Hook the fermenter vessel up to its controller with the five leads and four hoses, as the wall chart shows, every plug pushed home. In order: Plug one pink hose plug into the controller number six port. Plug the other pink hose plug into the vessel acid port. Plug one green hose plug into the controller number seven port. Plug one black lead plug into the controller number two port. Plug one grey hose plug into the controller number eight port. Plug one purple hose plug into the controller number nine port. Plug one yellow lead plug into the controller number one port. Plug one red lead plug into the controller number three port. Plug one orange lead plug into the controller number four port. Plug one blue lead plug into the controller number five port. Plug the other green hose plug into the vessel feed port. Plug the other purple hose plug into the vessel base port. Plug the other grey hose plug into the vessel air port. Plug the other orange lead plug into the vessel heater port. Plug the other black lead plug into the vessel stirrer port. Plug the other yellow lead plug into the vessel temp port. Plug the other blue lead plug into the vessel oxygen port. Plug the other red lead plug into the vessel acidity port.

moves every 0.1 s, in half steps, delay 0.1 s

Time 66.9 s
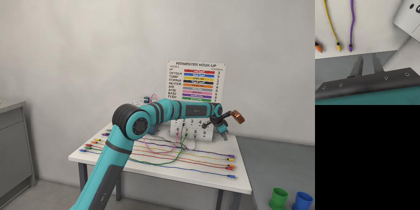C517 R610638531549585521486484598027

R529508456480544482500
R529518458481544480500
R525538461483540481500
R523556466484536482500
R514560476489526486500
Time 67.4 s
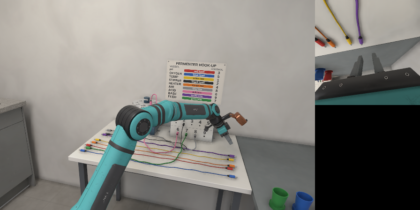C517 R617641523561579493515497599027

R508552484
R502534492
hold
hold
hold
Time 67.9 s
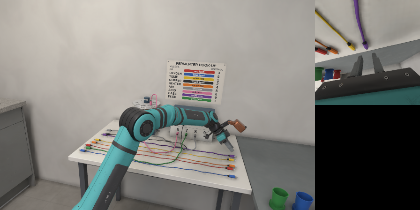C517 R619651520564574482526500596027

hold
R498510499
R499524497
R499540497
R499546497
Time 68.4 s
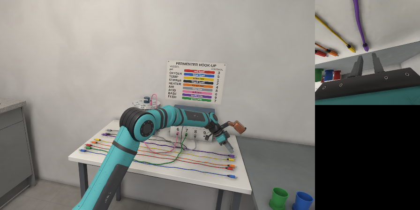C517 R619654520564574482526500596027

R498542499
R498530499
R498518499
hold
hold
